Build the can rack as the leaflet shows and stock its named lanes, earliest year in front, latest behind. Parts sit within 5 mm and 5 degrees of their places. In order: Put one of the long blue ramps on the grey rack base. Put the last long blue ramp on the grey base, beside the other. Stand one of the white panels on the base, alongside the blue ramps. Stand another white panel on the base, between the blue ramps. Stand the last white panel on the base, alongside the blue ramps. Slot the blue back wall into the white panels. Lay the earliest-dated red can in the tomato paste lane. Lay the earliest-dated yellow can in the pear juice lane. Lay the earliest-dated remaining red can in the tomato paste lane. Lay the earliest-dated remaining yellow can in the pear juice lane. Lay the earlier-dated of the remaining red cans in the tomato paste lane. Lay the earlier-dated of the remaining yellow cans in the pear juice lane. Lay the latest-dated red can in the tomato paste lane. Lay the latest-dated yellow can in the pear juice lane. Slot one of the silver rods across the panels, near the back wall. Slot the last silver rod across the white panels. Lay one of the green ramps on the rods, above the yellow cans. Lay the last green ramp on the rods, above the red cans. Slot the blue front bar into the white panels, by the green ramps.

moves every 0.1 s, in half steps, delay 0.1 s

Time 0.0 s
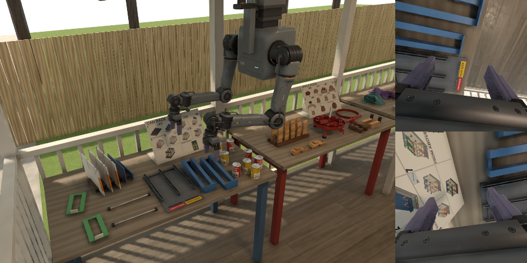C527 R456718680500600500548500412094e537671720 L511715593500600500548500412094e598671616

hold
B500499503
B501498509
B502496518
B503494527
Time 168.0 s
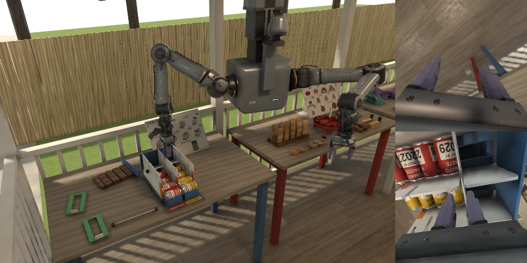C527 R447722616499600500450500586024e450580628 L666701555499600500405500532075e714610606

R457470403500502498500
R450494389
R448510385
R448520385
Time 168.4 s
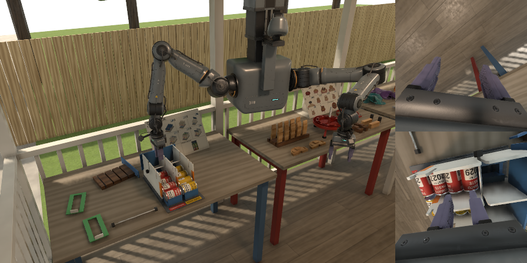C527 R437717594500600500450500587032e452577623 L666701555499600500405500532075e714610606

R452534389500502502500
R455552395
R459572407
R462586416
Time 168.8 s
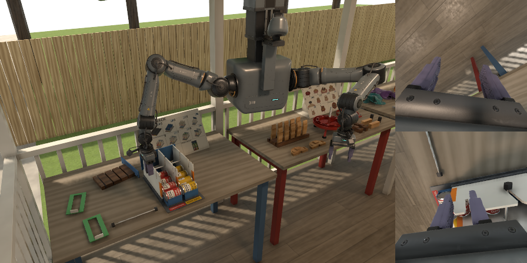C527 R427727570500600500451500587032e444591610 L666701555499600500405500532075e714610606

R465594422
R465596424
R467594428
R470586436
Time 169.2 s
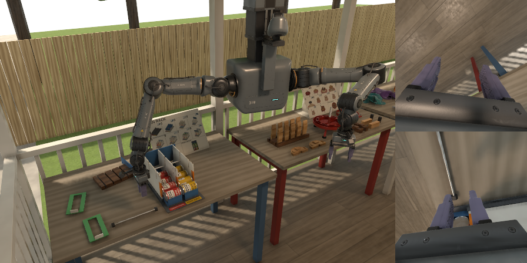C527 R419747552501600500451500587032e440616598 L666701555499600500405500532075e714610606

R477564453500502502500
R484542469
R489520485
R496506496
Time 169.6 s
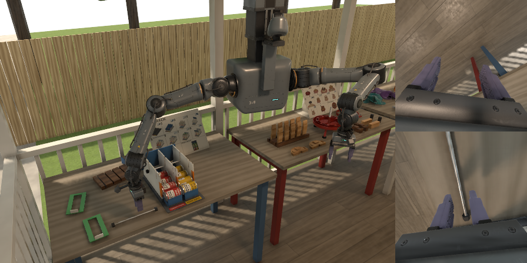C527 R415759543501600501453500588032e443638591 L666701555499600500405500532075e714610606

hold
hold
R500514500498498500500
R500530498
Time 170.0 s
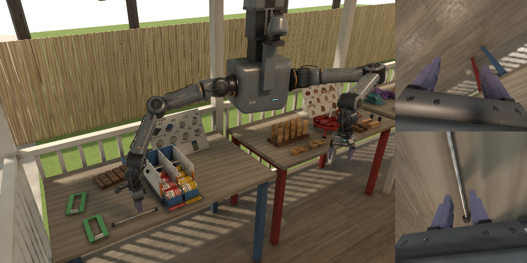C527 R414760543500600500452500588032e443639590 L666701555499600500405500532075e714610606

R502542500
R502544498
R502538500
R500528500
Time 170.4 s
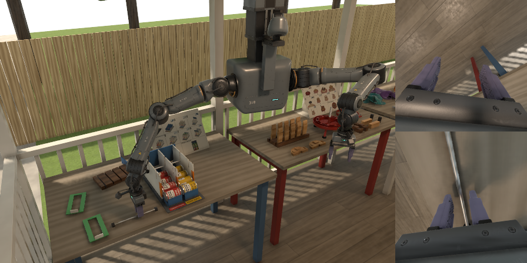C527 R414769543500600500452500588032e446646588 L666701555499600500405500532075e714610606

R500514500
hold
hold
R498500500500500500468
R500502500
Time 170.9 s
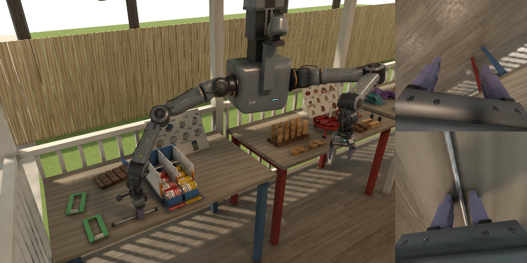C527 R415771543500600500452500587032e447650587 L666701555499600500405500532075e714610606

hold
R500502500
hold
hold
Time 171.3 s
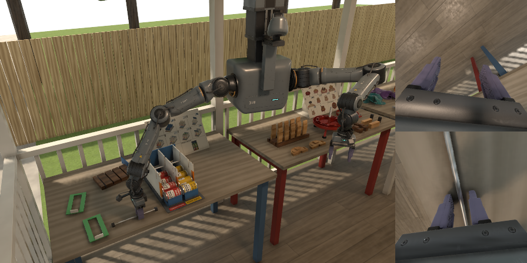C527 R414772543500600500452500587024e447650587 L666701555499600500405500532075e714610606

hold
hold
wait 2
R502488502500504500500
R504474504500510500500
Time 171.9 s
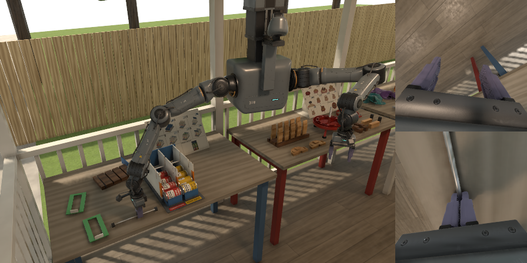C527 R414772543500600500452500587007e447650587 L666701555499600500405500532075e714610606

R505466510500520500500
R511462517500530500500
R515456521500536498500
R517452521500542498500
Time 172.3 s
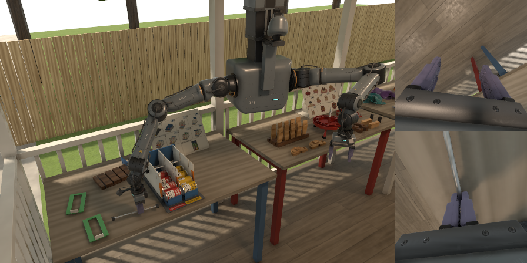C527 R416765545500600500465500594007e443642591 L666701555499600500405499532075e714610606

R517450521500544500500
R518448523500544500500
R518450525500544498500
R518450523500546498500e495442520
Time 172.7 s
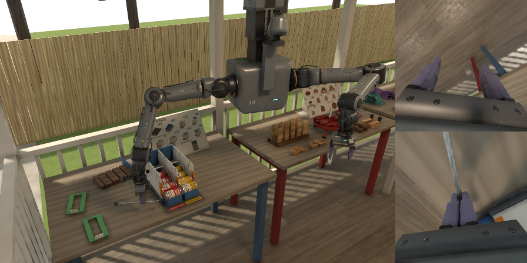C527 R420754550500600499498501600007e440626594 L666701555499600500405499532075e714610606

R518450523500546500500
R520450523500544500500
R518450525502544498500
R518450525500544498500
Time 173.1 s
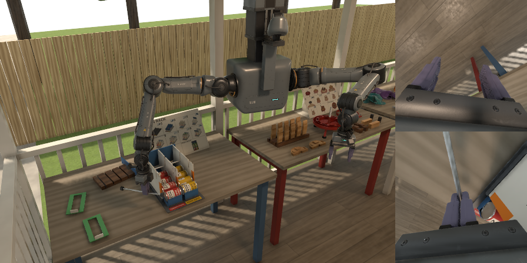C527 R424743555499600499532501595007e440613599 L666701555499600500405499532075e714610606

R518452523500544500500
R518456523502544500500
R520458523500544498500
R518458523500544498500
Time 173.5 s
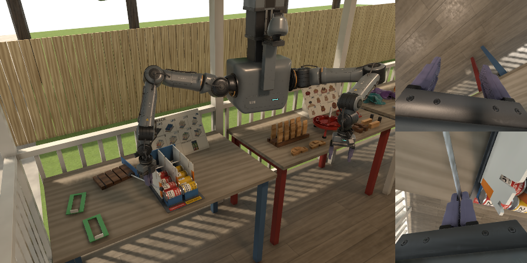C527 R428732560500600499562501578007e441602605 L666701555499600500405499532075e714610606

R518462523500546500500
R518466523500544500500
R518472525502544498500
R518478523502544498500
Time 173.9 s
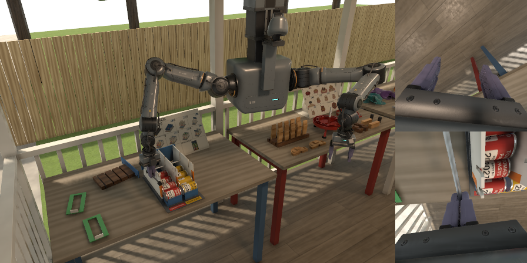C527 R432724565499600499585501552007e443595611 L666701555499600500405499532075e714610606

R519486521500544500500
R520490523500544500500
R518494525500544500500
R516496523500544500500
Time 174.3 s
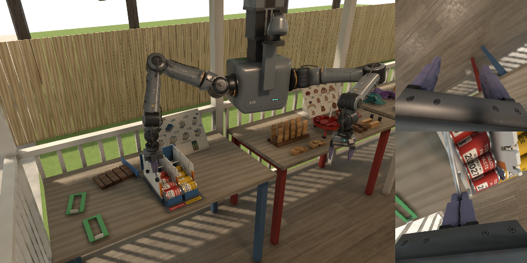C527 R437720571500600499598500520007e444591617 L666701555499600500405499532075e714610606

R518498523500544498500
R520500523500544498500
R518500523502544500500
R517500521502544500500
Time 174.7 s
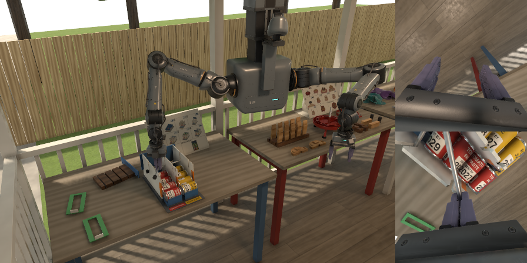C527 R441720576500600499599500486007e444590621 L666701555499600500405499532075e714610606

R518502523500544500500
R520504523500544500500
R518504525500544500500
R518502523500544500500
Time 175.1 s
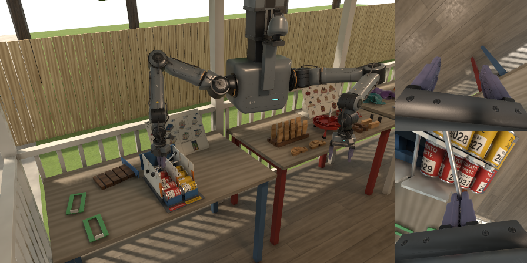C527 R445721581500600500588500453007e445589624 L666701555499600500405499532075e714610606

R520502523500544498500
R518504523500544498500
R515506521500542500500
R513508517500536500500
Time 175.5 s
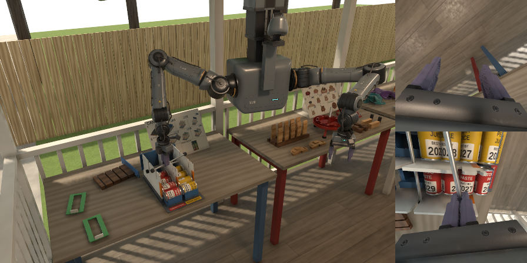C527 R449721586500600499567499426007e445589628 L666701555499600500405499532075e714610606

R511512513502524500500
R507518508502514500500
R502512502
hold
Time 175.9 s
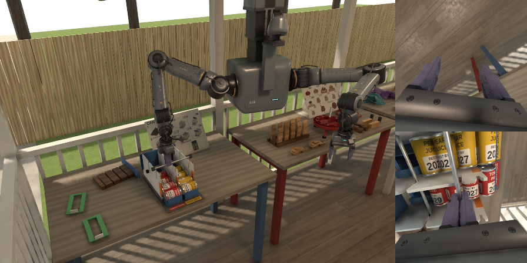C527 R451724589500600500551500414007e444591628 L666701555499600500405500532075e714610606

hold
R500500500
hold
R502502500
R502506500498500500500
R502514500
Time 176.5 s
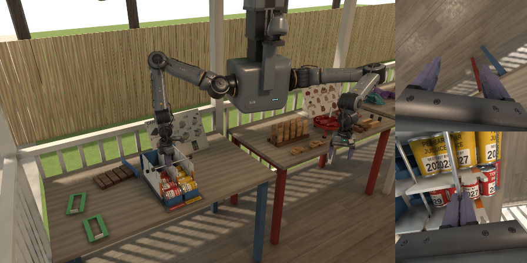C527 R451725589500600500551500414007e444591627 L666701555499600500405500532075e714610606

R500524500
R500532498
R500538500
R500540500
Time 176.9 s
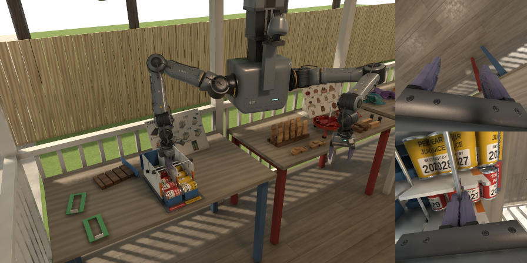C527 R452730589500600499551499414007e443595625 L666701555499600500405500532075e714610606

R500540500
R500530500
R500520500
R500510500
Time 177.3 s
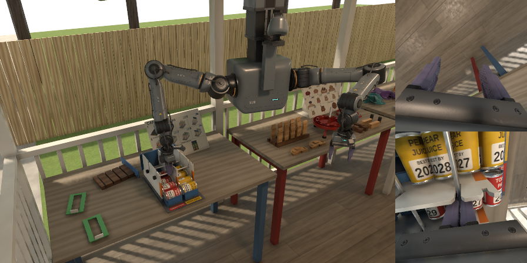C527 R452738589500600499551499414007e440601620 L666701555499600500405500532075e714610606

R500504500500502500517
R500502500
R500502500500500500500
hold
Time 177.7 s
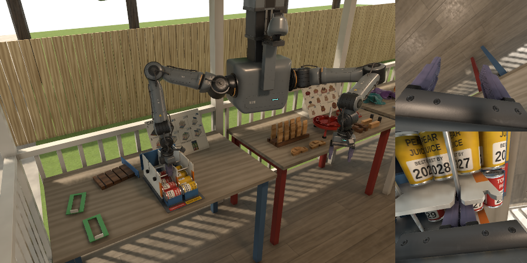C527 R452740589500600499550499413007e440602619 L665701555499600500405500532075e714610606

R500502500
hold
hold
hold
R500484500e503490516
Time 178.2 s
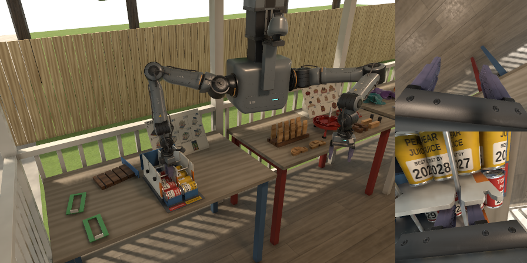C527 R452740589500600499550499414024e440602619 L666701555499600500405500532075e714610606

R500464500e508478528
R500446500
R496436498500500500503
R481440489498500502500
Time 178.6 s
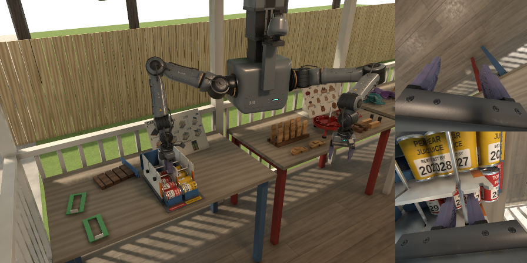C527 R451731589500600499550499414024e442597624 L666701555499600500405499532075e714610606

R460452477496500506500
R429470459495500512500
R402486443491500517500
R389494433489500519500
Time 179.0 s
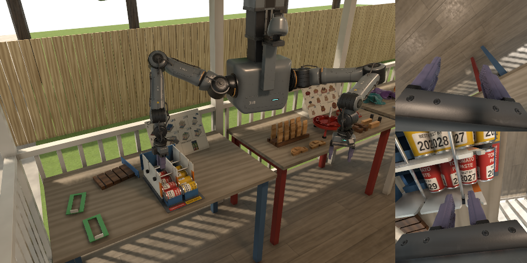C527 R439722582493600496550500414027e445591628 L666701555499600500405499532075e714610606

R387494432487498519500
R385494432487498521500
R385494430487500521500
R385494430487500521500
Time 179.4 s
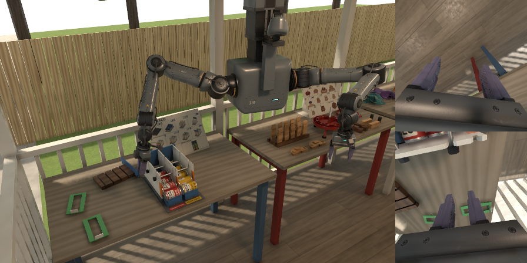C527 R414721567479597487551499414027e442595624 L666701555499600500405499532075e714610606

R385492432487500521500
R385492432489500521500
R385492430489500521500
R387492430487500521500
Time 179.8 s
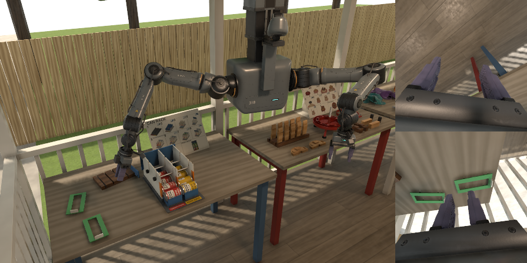C527 R389719552465591479551500414027e440603616 L666701555499600500405500532075e714610606

R387492434487500521500
R395494437489498519500
R408494444489498517500
R433496459493500515500
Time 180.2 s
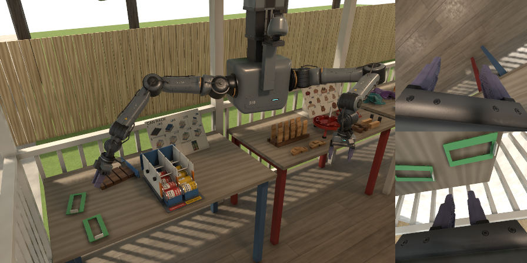C527 R365717537453584471552499414027e439615605 L666701555499600500405500532075e714610606

R456498475495500510500
R479498487
hold
hold
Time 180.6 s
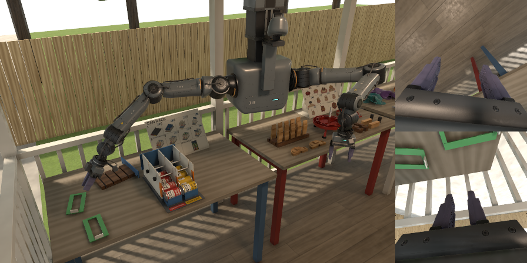C527 R357717533449580469552500414027e439622599 L666701555499600500405500532075e714610606

hold
R500502500
B508502500
B523506500
B538509500
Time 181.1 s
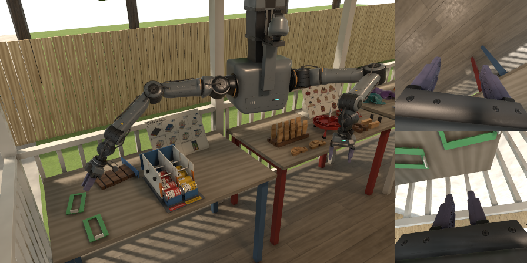C527 R357717532448580469552500414027e440622598 L666701554499600500405499532075e714610605

B547512500
B550513499
B547512499
B539510500
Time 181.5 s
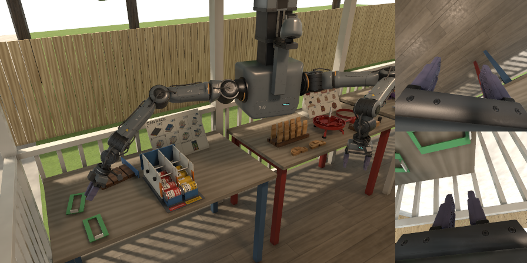C527 R368717512448580469552500414027e449622581 L677701534499600500405500532075e724610587

B525506500
hold
hold
hold
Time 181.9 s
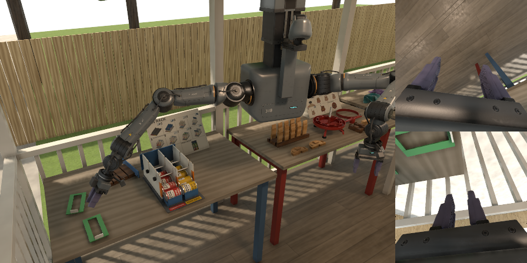C527 R372717503448580469551500414027e455622570 L681701525499600500405499532075e729610576

hold
hold
hold
hold
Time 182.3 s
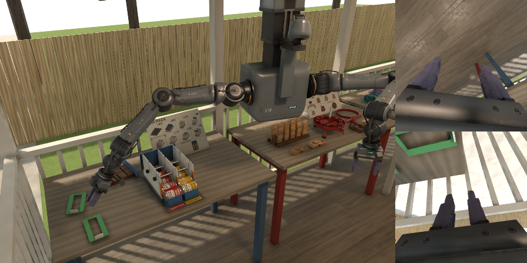C527 R372717504448580469552500414027e454622571 L681701526499600500405500532075e729610577

R500504500 L500504500
R500514500e500514500 L500514500e500514500
R500526500e500528500 L500526500e500528500
R500538500e500538500 L500538500e500538500
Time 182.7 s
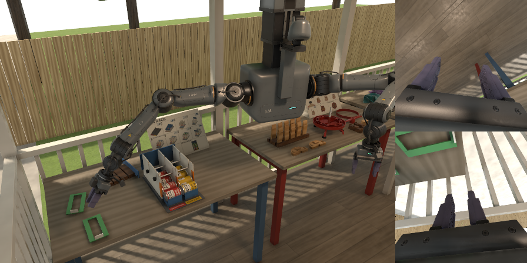C527 R372719504448580469552500414027e455623571 L681703526499600500405500532075e729611577

R500546500e500544498 L500546500e500544500
R500554500e500550496 L500554500e500548498
R500546500e500544498 L500548500e500544498
R500536500e500536500 L500536500e500538500
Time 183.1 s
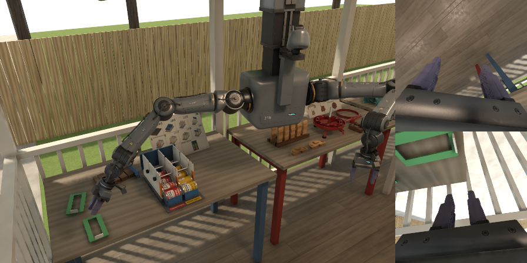C527 R372730504448580469552500414027e455633570 L681714526499600500405499532075e729621576

R498536500e500536500 L500534500e500536500
R500534500e500534500 L500532500e500532500
R500532500e500530500 L500532500e500532500
R500528500e500530502 L500530500e500530502
